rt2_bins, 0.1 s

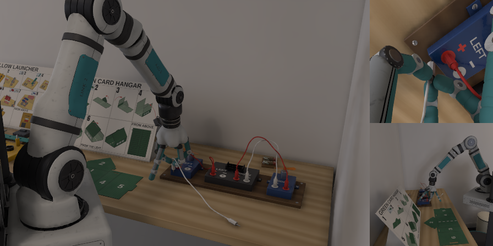R 456 317 63, 11 12 -99, 73 -69 0, 6, tips 0 -11 133, 100 -33 140, 6 8 131, -7 9 133, -101 -32 140. Base. Camera 42 -788 617, 36 87 -33, 93 -37 3

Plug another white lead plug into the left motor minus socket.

0 129 129 131 128 128 128 255 128 128 128 128 128 128 128 128 128 128 128 128 128 128 128 128 128 128
